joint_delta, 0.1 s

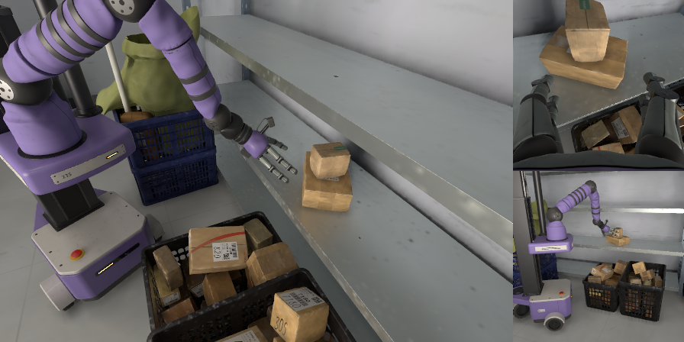R joints -29 54 18 109 -164 37 -122, 549 437 581, 62 50 -61, 68 -73 10, 126, tips 19 -74 147, 18 74 147, -18 75 147, -18 -74 147. Torso joints 288. Camera 893 -163 1072, -48 63 -61, 79 61 2

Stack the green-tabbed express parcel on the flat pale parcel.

R499500500501501501500500t500500500i500500500m500500500r500500500
